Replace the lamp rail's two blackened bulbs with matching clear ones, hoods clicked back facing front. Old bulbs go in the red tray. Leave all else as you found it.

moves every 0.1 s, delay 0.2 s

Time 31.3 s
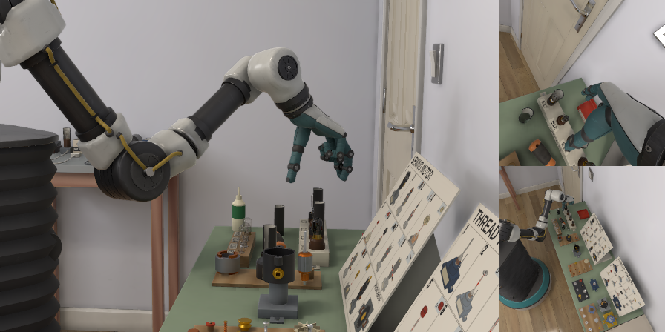C509 R533560585500600500588500547096t515488623i523605624m506601626r490540566l479539559e453550537

R499498500500504500500t500516501i500484501m500488500
R499499500500508500500t500515501i500485501m500488500
R498500500500514500500t500512500i500488500m500488500
R498501500500518499500t500513500i500488500m500488500
R498501501500520499500t500514500i500488500m500488500
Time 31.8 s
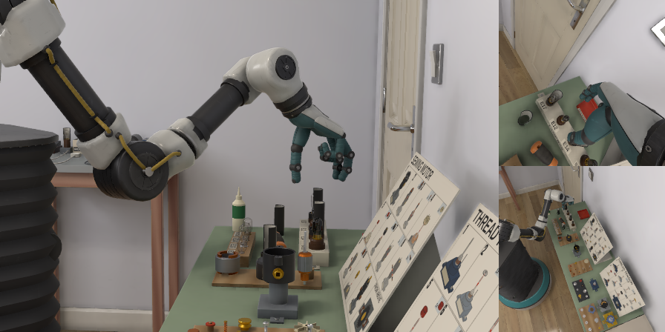C509 R533560585499600500592500539073t515503624i524590625m506593625r490540566l479539559e452550539

R499501500499521500500t500512500i500488500m500488500
R499500500499521500500t500510500i500488500m500488500
R499500501500521500500t500509500i500488500m500488500
R499501500500522500500t500509500i500495500m500489500
R498501500500521500500t500503500i500495500m500495500
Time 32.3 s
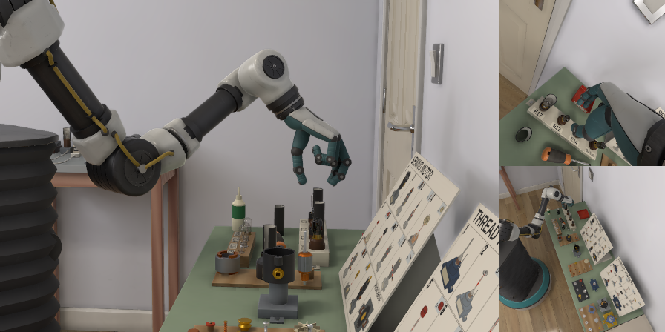C509 R533561586500600500600500501037t515521624i524572626m506574625r490540566l479539559e448549546

R498500501500521499500t500503500i500497500m500496500
R498501501500521500500t500502499
R499501500499521500500t501507498i500496499m500496499r500500498l500500499
R499501500499521500500t500502500i500498500m500499500r500500499l500500501
R499500500500520500500t500505499i500497499m500498499r500500499l500500499
